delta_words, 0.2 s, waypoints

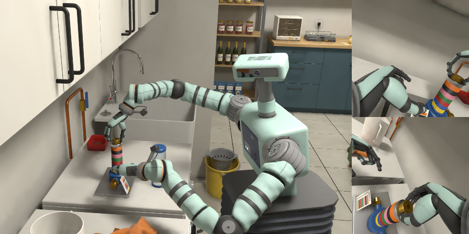R -224 635 1391, 0 100 0, -88 0 -47, 26, tips 13 18 104, 20 57 105, 5 57 105. L -179 683 1253, -29 40 87, 95 0 31, 41, tips 13 -3 104, 12 -76 105, 5 -37 62. Base. Camera 832, 1 36 93, 100 -2 0

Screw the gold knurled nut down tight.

R near 1 cw 24 close 18t501510498i499496500m500497499 L right 0 close 1t500500500i500500500m500501500 B500500500
